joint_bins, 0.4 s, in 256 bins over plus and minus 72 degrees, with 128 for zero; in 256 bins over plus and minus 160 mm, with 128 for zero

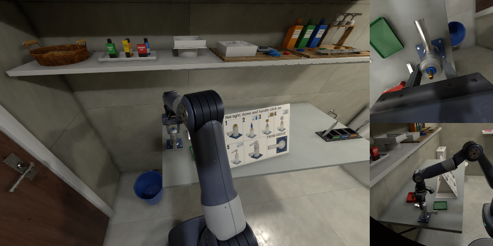R joints -9 44 63 0 73 13, 597 84 114, -1 0 -100, 8 100 0, 49. Torso joints 492. Base. Head -12 40. Camera 25 136 666, 74 -16 -65, -21 -98 0

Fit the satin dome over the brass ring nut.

128 128 128 128 128 128 162 128 128 128 128 128 128
